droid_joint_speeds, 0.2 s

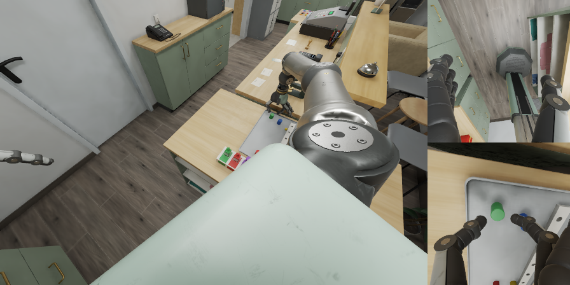R joints 66 68 -87 33 -73 8 -154, 393 -754 922, -6 -4 -100, -86 -51 7, 36, tips 0 -28 145, 23 103 129, 0 26 146, -23 102 129. L joints 144 40 -132 110 -75 35 -121, 491 268 1254, 0 0 -100, 0 -100 0, 126, tips 0 76 145, 23 -74 147, 0 -74 147, -23 -74 147. Torso joints 864. Base. Head -38 57. Camera 110 -45 1577, 43 -33 -84, -62 -79 0

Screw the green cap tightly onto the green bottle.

[-0.01, 0.00, 0.01, 0.02, 0.00, 0.00, 0.01, 0.71, 0.000, 0.000, 0.000, 0.000, 0.000, 0.000, 0.000, 0.000, 0.000, 0.000, 0.000, 0.000, 0.00, 0.00, 0.00, 0.00, 0.00, 0.00, 0.00, 0.00, 0.000, 0.000, 0.000, 0.000, 0.000, 0.000, 0.000, 0.000, 0.000, 0.000, 0.000, 0.000, 0.000, 0.000, 0.000, 0.00, 0.00, 0.00]
